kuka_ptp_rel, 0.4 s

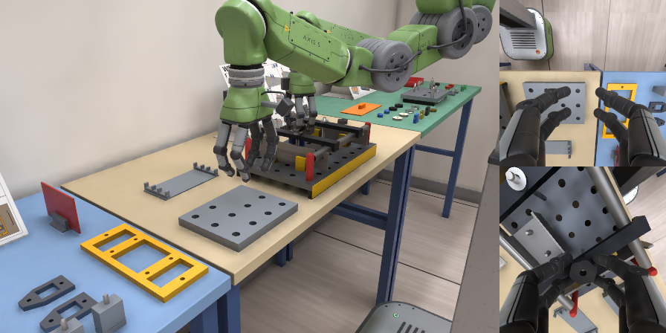R joints -49 10 47 50 129 136 32, 403 179 1004, 0 0 -100, -83 55 0, 29, tips 19 -22 146, 18 23 145, -18 21 145, -18 -20 145. L joints 66 -11 71 55 63 -152 -94, 254 587 1047, 0 0 -100, 1 100 0, 36, tips 18 26 146, 18 -26 146, -18 -26 146, -18 26 146. Torso joints 840. Base. Camera -172 1105 1322, 58 -72 -38, -78 -63 -1

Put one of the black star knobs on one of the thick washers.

R: PTP_REL {A1 0.14, A2 -1.80, A3 5.87, A4 -6.24, A5 2.52, A6 -3.62, A7 -42.29}
R: GRIP(29.1)
L: PTP_REL {A1 -0.03, A2 -0.06, A3 0.06, A4 0.02, A5 0.00, A6 -0.02, A7 0.04}
L: GRIP(36.0)
